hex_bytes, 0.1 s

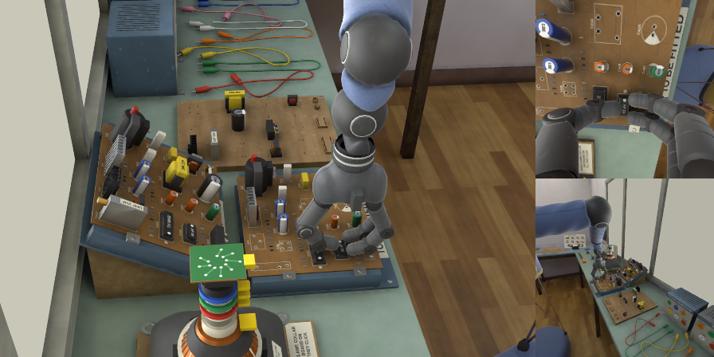R 140 788 786, 0 100 0, 99 0 12, 8, tips 0 -17 159, 15 14 160, -15 14 160. Base. Camera 1591, 2 64 77, 100 -3 0

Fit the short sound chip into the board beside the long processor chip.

8037F37EF800800800EFD8007D9803800818802800818803800800800
